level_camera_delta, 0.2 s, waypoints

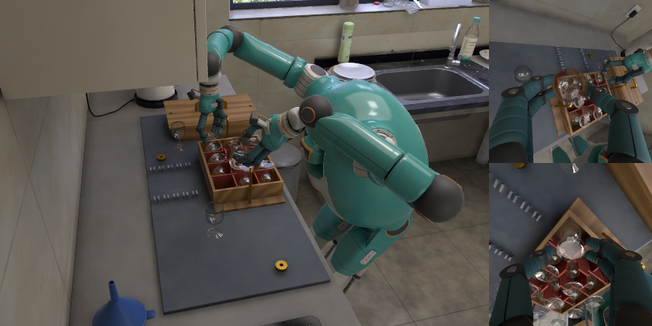R -92 711 1191, 1 100 0, 51 -1 86, 46, tips 0 -33 146, 12 31 146, -12 31 147. L 8 587 918, -66 65 38, 9 -44 89, 39, tips 0 28 145, 12 -28 146, -12 -28 147. Base. Camera 828, 1 57 82, 100 -2 0

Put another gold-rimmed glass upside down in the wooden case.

R500480500500500500501t500499500i500501500m500501500 L504487526537490496485t500489497i500507498m500509498 B500500500
